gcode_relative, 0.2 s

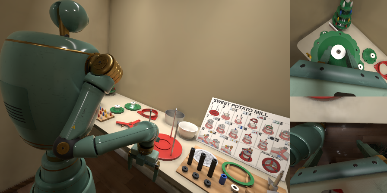R 60 -450 0, 0 0 -100, 0 -100 0, 110. L 466 234 294, 61 22 -76, 35 -94 1, 43. Base. Camera -387 -610 508, 87 37 -32, 42 -90 11

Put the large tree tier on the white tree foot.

T2 G91 G1 X-0.4 Y-0.2 Z-7.8 A0.1 B-0.2 C0.0 S32.8
